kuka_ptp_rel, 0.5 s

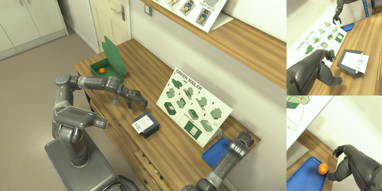R joints 66 27 -28 53 40 -54 0, 746 -331 910, 26 2 -97, 96 7 26, 65, tips 15 7 124, 24 86 125, 6 87 125, -10 40 66, -21 39 60. L joints 74 66 -60 127 77 -61 18, 435 180 977, 10 -9 -99, -74 66 -13, 65, tips 15 -7 124, 24 -86 125, 6 -87 125, -10 -41 66, -22 -39 59. Torso joints 252. Base. Camera 20 -372 1932, 40 49 -78, 77 -64 0

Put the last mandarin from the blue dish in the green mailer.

R: PTP_REL {A1 -2.35, A2 -1.33, A3 -0.13, A4 -2.13, A5 -0.73, A6 4.01, A7 -0.45}
R: GRIP(65.0)
L: GRIP(64.8)
